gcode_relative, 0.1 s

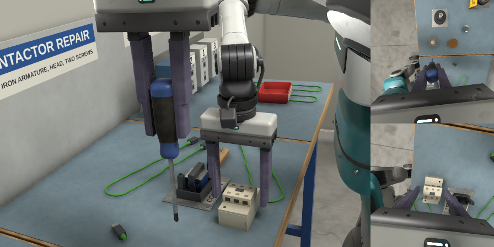R 314 103 48, 0 0 -100, 99 -17 0, 84. L 368 318 287, 1 0 -100, 100 -5 1, 29. Base. Camera 218 734 478, 27 -88 -40, -96 -26 -7

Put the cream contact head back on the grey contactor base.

T1 G91 G1 X0.0 Y-0.7 Z-3.0 A0.0 B0.0 C0.0 S43.5
T2 G91 G1 X0.0 Y0.0 Z0.0 A0.0 B0.0 C0.0 S0.0
